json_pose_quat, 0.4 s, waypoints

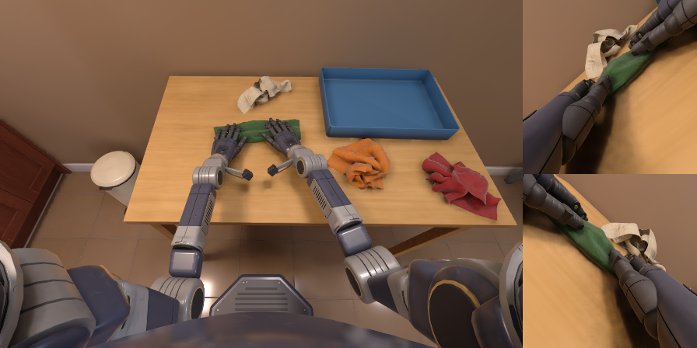R 610 -60 821, 36 14 -92, 86 34 38, 31, tips 56 104 74, 27 143 97, 5 156 99, -18 145 97, -40 123 85. L 585 102 821, 38 -6 -92, -91 14 -38, 29, tips 56 -104 74, 27 -143 96, 4 -153 102, -18 -145 97, -40 -122 85. Base. Head 0 60. Camera 98 0 1522, 50 0 -87, 0 -100 0
{"right": {"position": [0.610, -0.060, 0.821], "rotation": [0.110, 0.552, 0.811, 0.161], "gripper": 0.031, "thumb": [0.056, 0.104, 0.074], "index": [0.027, 0.143, 0.097], "middle": [0.005, 0.156, 0.099], "ring": [-0.018, 0.145, 0.097], "little": [-0.040, 0.123, 0.085]}, "left": {"position": [0.585, 0.102, 0.821], "rotation": [0.128, -0.637, 0.746, -0.147], "gripper": 0.029, "thumb": [0.056, -0.104, 0.074], "index": [0.027, -0.143, 0.096], "middle": [0.004, -0.153, 0.102], "ring": [-0.018, -0.145, 0.097], "little": [-0.040, -0.122, 0.085]}, "base": [0.000, 0.000, 0.000], "head": [0.000, 1.045]}

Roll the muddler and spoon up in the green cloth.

{"right": {"position": [0.623, -0.059, 0.818], "rotation": [0.109, 0.553, 0.811, 0.157], "gripper": 0.030, "thumb": [0.055, 0.104, 0.075], "index": [0.027, 0.142, 0.097], "middle": [0.004, 0.157, 0.098], "little": [-0.040, 0.122, 0.085]}, "left": {"position": [0.598, 0.103, 0.820], "rotation": [0.126, -0.638, 0.745, -0.145], "gripper": 0.030, "thumb": [0.055, -0.104, 0.074], "middle": [0.005, -0.153, 0.102], "little": [-0.040, -0.122, 0.086]}}
